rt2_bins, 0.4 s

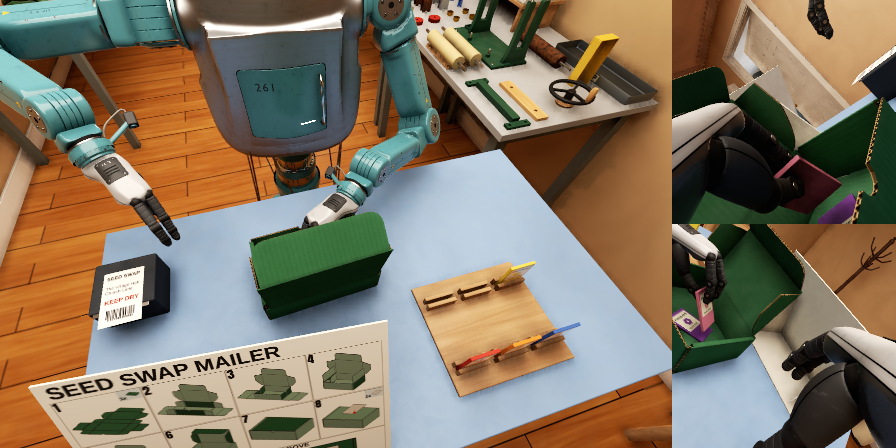R 453 -259 182, 17 12 -98, 80 56 21, 91, tips 15 -6 124, 21 99 125, 4 100 126. L 506 3 88, 42 -44 -79, -55 56 -61, 1, tips 15 -38 124, 21 -54 125, 4 -54 125. Base. Camera 844 7 667, -56 9 -82, 16 99 0

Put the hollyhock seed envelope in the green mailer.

0 128 128 128 128 128 128 13 128 128 128 128 128 128 128 128 128 130 126 111 144 143 128 250 126 144 134 129 117 133 128 122 130 128 128 128
